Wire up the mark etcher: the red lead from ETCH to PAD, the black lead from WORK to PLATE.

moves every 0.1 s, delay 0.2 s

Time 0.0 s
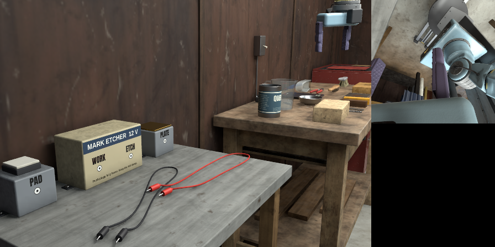C513 R608511505503600506596496528072e686476498

hold
B500504500
B500513500
B500526500
B500539501
B500549501
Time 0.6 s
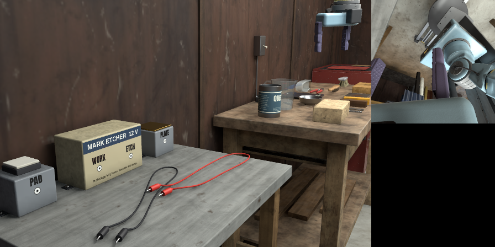C513 R605511501503600506596496528072e683477493

B500555501
B500559501
B500559501
B500557501
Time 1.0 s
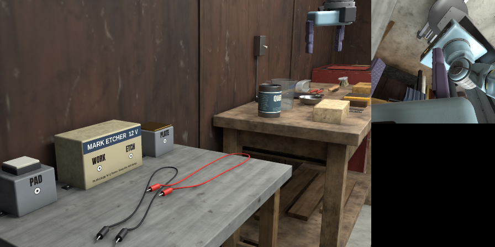C513 R592511480503600506596496528072e670476474

B501551501
B501543500
B500534500
B500521500
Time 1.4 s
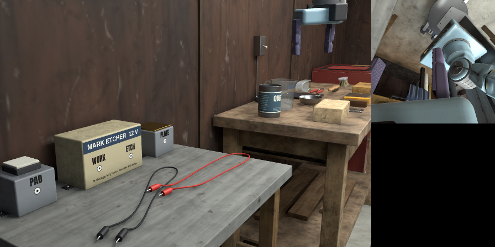C513 R578511461503600506596496528072e657476455

B500508500
hold
hold
hold
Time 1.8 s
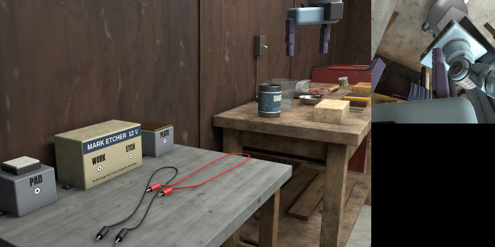C513 R576511456503600506596496528072e653476450

hold
R493504501499509501460
R485509503498520502460
R477513504496530503460
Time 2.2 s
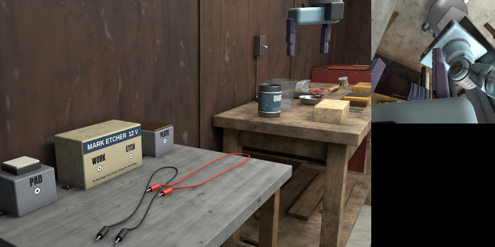C513 R575512457502600505597497523072e653476451

R472516505495538504460
R469518506495541504469
R469518506494542504500
R469518505493543503500
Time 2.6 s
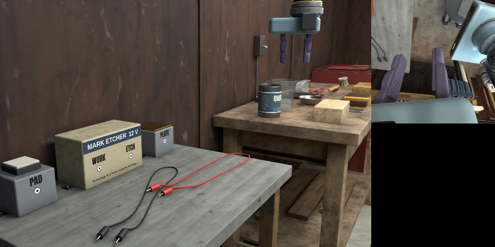C513 R563519459498600498595501470024e644476455

R467518506492544502500e476503512
R466518506492544501500e475505513
R466519506491545500500e475504512
R465520506489546499500e473504511
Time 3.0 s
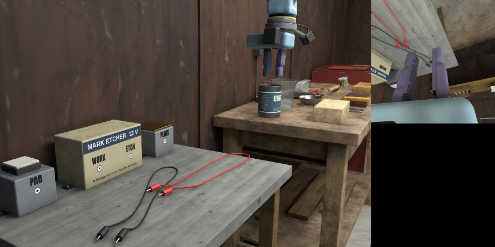C513 R549527462491599489557496418021e634477459

R465520506488546498500e472505510
R464520506487548496500e471507510
R464520506486548495500
R463520507486547494500
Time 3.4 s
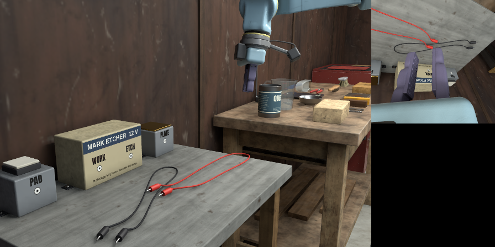C513 R533536464484597480489478403021e622479464

R464519507485546493500
R464520506484546492500
R465520507483545491500
R464520507482544490500
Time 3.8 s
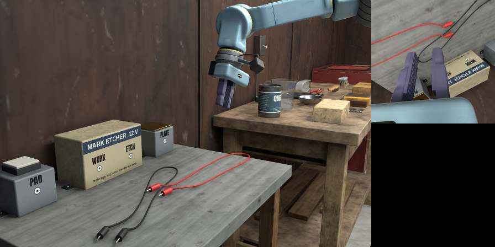C513 R517545467477593471427464441021e608483468

R464520507481544489500
R464519506480543488500
R464520506479543487500
R464524505480540486500
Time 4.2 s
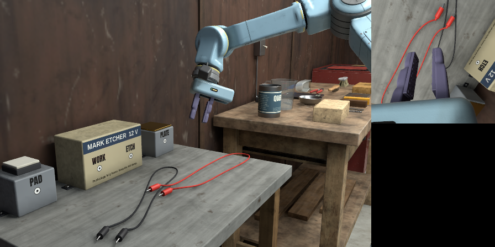C513 R501553470470588462405472511021e593490471

R467533501483534488500
R472541496487526491500
R480546493492514495500
R487544491497505499500e487528511
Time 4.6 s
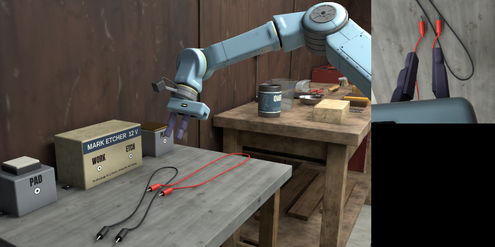C513 R487568471464583457421498561021e580500473

R493535491
R496521494
R498510497
hold
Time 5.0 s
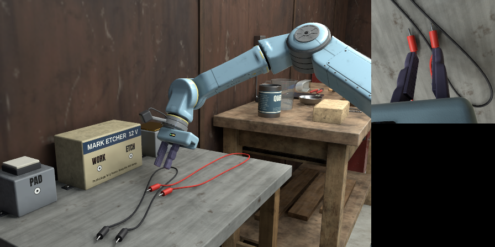C513 R482583467463582456424500565021e575510476

hold
hold
hold
R501500502498500502500
R501501505495500504500
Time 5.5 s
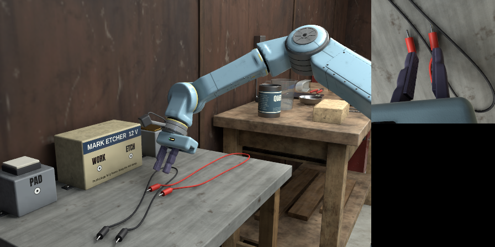C513 R482584467463582456424500565021e575510476

R502503509492500507500
R502503509491500508500
R503502508492500507500
R502502505494500505500
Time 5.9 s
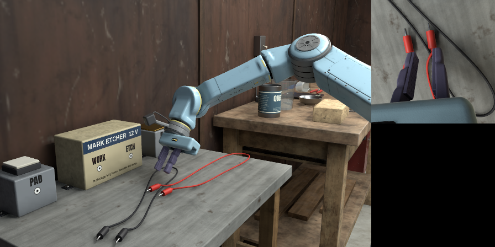C513 R483585470456574449424500565021e580517482

hold
R500500501499500501500
hold
hold
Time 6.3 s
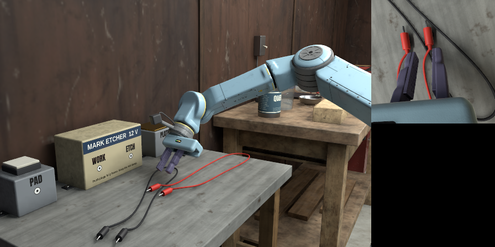C513 R484585471453569445424500565021e582522485

hold
R496504494
R491509488
R488514485
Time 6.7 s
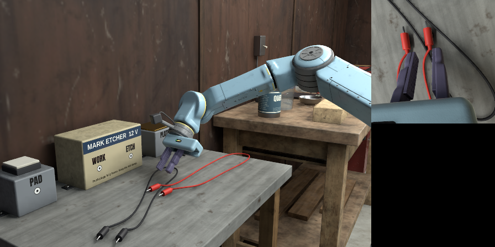C513 R483586471453568445424500565021e582522485

R488517485500501500500
R492516490
R496511495
hold
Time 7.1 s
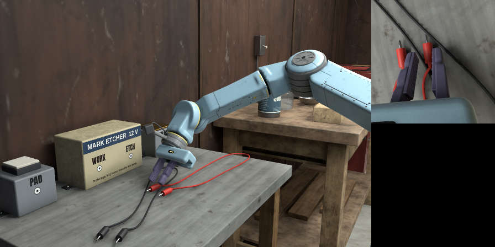C513 R478592465452568445424500565021e577526484

hold
R500501500500500500479
hold
hold
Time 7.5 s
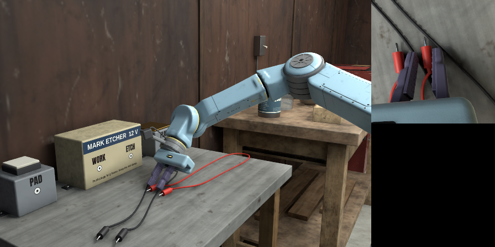C513 R478593464452568445424500565021e577526484

hold
hold
hold
hold
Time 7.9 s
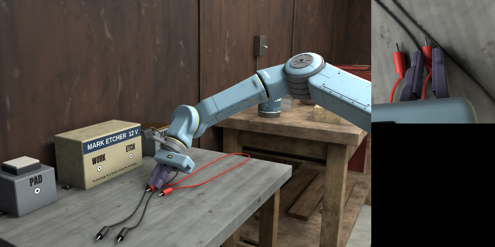C513 R478593464452568445424500565012e577527484

hold
R499496502500505500500
R498490503500510500500
R498482504500516500500
R498478507500521500500
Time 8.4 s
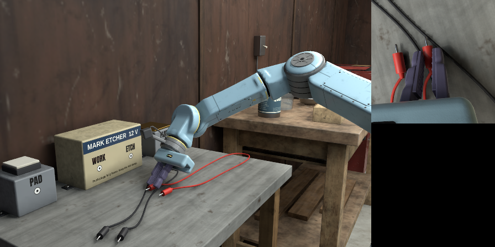C513 R478591465448568448429500571012e578524484

R498477510500524500500
R498480512500525500500
R498484513500525500500
R498488516500526500500
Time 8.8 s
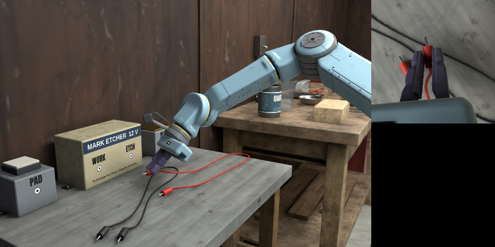C513 R477582469434568469458500591012e582509479

R498492519500526499500
R498496520500525499500
R498498521501526500500
R499499521501525500500
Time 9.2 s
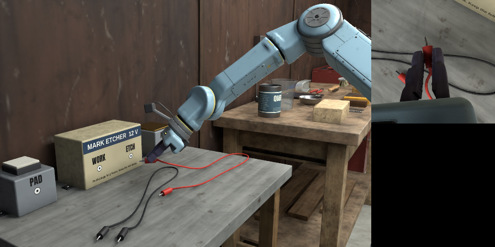C513 R476578477427569496496501600012e579496469

R499499515500518500500
R498501510500511500500e491496491
R498501508500508500500e496501498
R498502507500508500500e497502500
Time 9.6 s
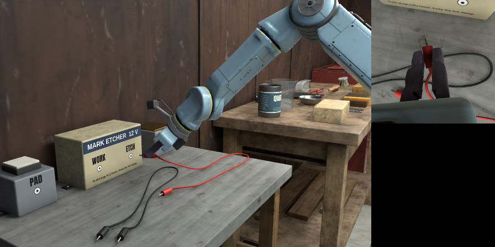C513 R476578484429568517523500597012e572490460

R499502507500508500500e497502500
R499501507500507500500e497501499
R499501508500508500500e495502498
R493505512500512500500e490507500
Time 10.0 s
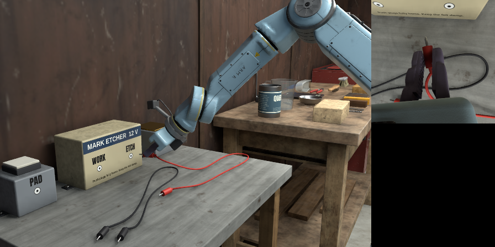C513 R475578488432568525534500594012e571491460

R488509517500515500500e485515503
R486511516500513500500e485518504
R487509511500509500500e488517505
R492506506500505500500
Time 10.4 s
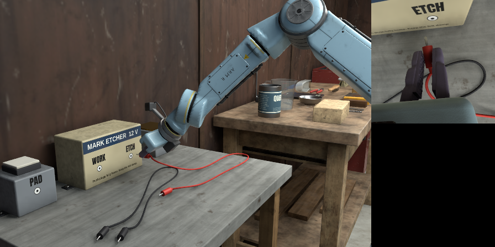C513 R472581493437569536550500587012e567494460

hold
hold
hold
hold
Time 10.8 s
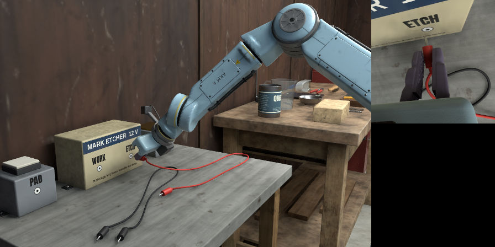C513 R469583495440569540555500583012e564499462

R499500502500502500500
R499500504500505500500e499504502
R497501504e500506505
R496501503e500506505
R496500503e500506505
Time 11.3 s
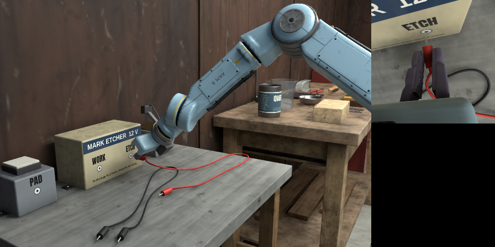C513 R469583496441569543559500581012e563500463

R496499503e501506505
R496500503e501506505
R495500503e501507505
R494500504e500508505
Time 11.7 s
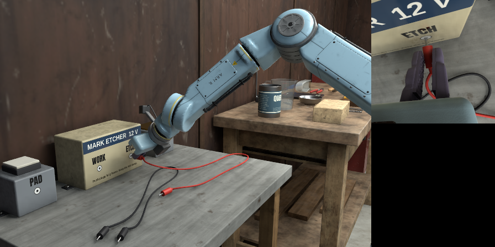C513 R467584498442569543559500581012e563502465

R494500505e500508505
R494500504e500508505
R494500505e500509506
R493500506e500509506
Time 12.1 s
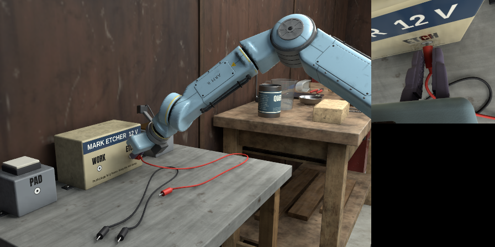C513 R466584498442569542559500581012e564505467

R492500506e499509505
Re499507503
R496499504
R499499502
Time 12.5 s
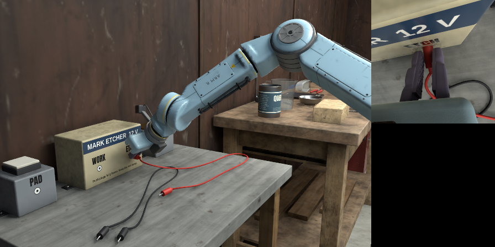C513 R465584499442570542558500581013e564508469

R501499500e504503505
hold
hold
R501499500500500500510
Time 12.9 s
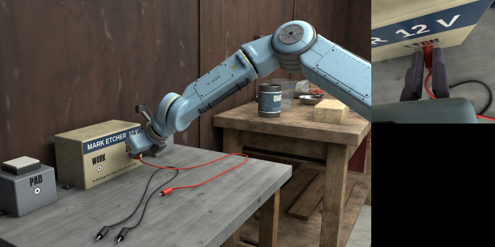C513 R465584499441569542559500581013e566509470

R501499500500500500508
hold
hold
hold
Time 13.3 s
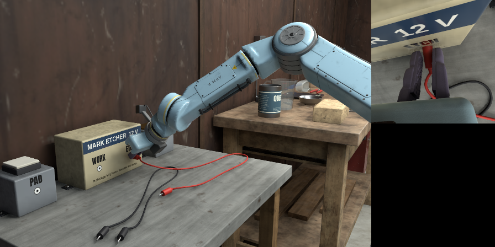C513 R465584499441569542558500581021e566508470

R502499500
Re505503505
hold
R501501501
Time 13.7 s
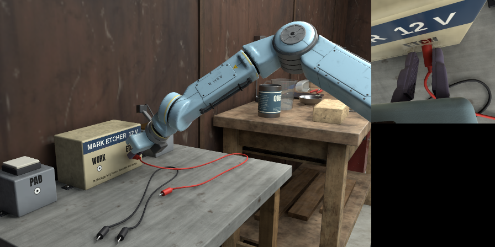C513 R466583499441569542558500581021e567509471

hold
hold
hold
hold
R505494496500498500500e509498504
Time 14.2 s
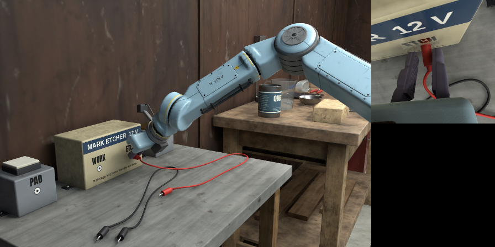C513 R466583499441569542559500581021e567509471

R511488491500495500500e519496509
R515484488501487499500e529498515
R514484486501479498500e532498515
R515489484501477497500e528496511
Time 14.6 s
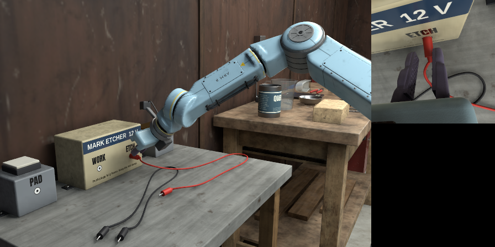C513 R470579496438569537550499586021e575508475

R515493481501477497500e525500511
R515496480500476497500e526509515
R516498480500476497500e526517517
R517500478501475497500
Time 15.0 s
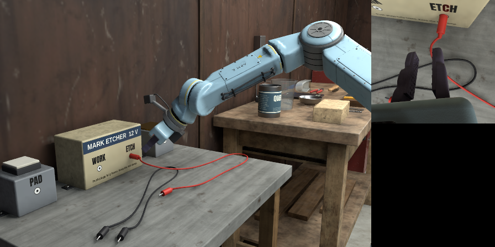C513 R475575489433572517521497598021e584507479

R518501476501474497500
R519503476500473497500
R518503476500473496500e512527512
R517505476500473496500e505519507
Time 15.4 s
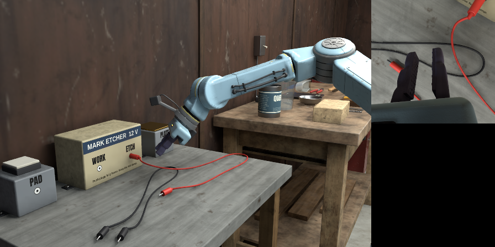C513 R484576477435575488478496598021e597521488

R515506476500473497500
R512510480500474497500
R507515484501475496500e487520502
R502517488501479497500e482512499
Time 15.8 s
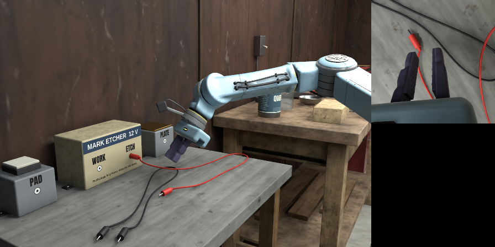C513 R491577468447578467445498584021e598527491

R499515492500484498500e483509498
R499510496500491498500e489509499
R499504498500496499500e496506500
hold
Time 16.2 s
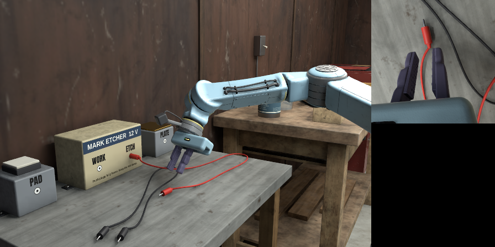C513 R491584464461580454423500564021e592535491

hold
hold
R497506496
R493513491
R490519487e487498496
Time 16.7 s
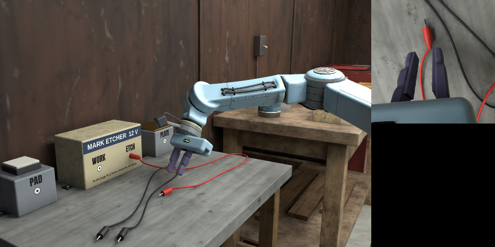C513 R491584464462580454423500563021e591536491

R491520487e488498496
R494516491e491504498
R497512496e494504499
R499505499e498503500
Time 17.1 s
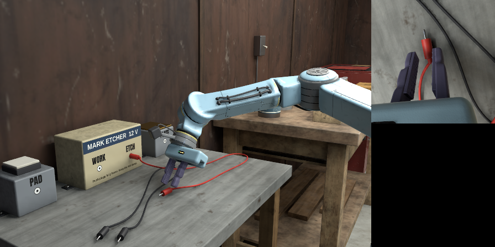C513 R488592458462580454423500563021e586537490

Re499501500
hold
R500500500
R500500500500500500479
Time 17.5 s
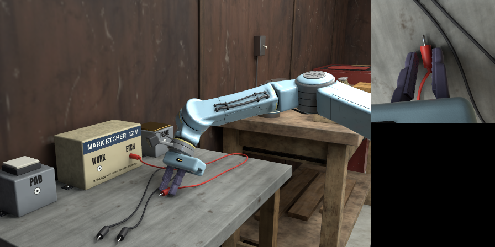C513 R487594458462580454423500563021e585537490

hold
R500500500
hold
hold
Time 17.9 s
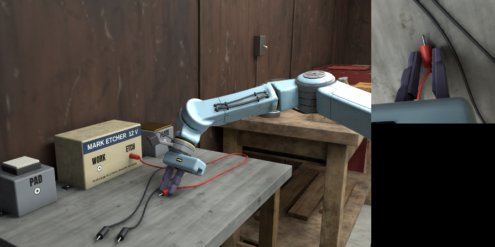C513 R487594458462580454423500563013e585537490

hold
hold
hold
R498494501500505500500
R496487502500510500500
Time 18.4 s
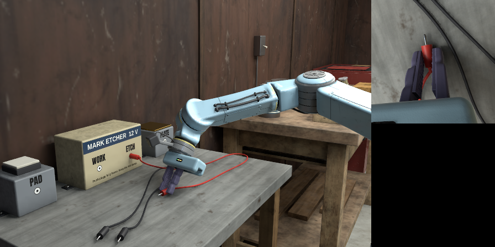C513 R487594458462580454423500563013e585538490

R495479503500516500500
R493474505500521500500
R489474507500524500500
R484477510499525500500
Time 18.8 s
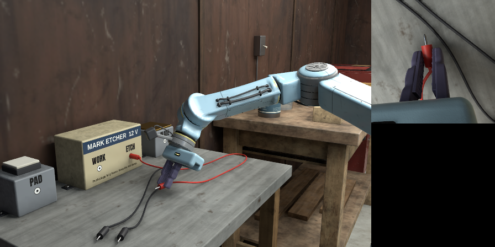C513 R485588459454580462436500577013e587525487

R479484512499525500500
R477491513500522501500
R481495512500517501500
R487497509500512500500
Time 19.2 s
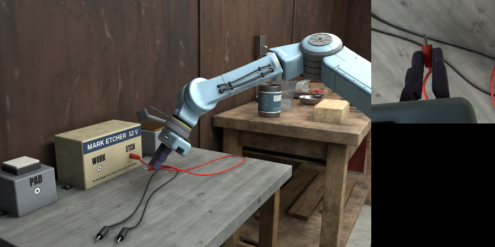C513 R477579464444580481469501595013e581509479

R493498504
hold
hold
hold
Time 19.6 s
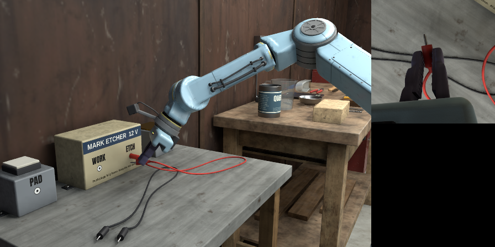C513 R472578467441580490483500599013e578506475

B500499501
B500499509
R500500500500501500500 B500500525
B500500542
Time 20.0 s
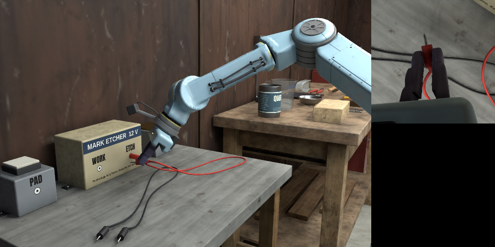C513 R472578466441580489482500598013e577506475

B500500554
B500500562
R500500500 B500500564
B500500561
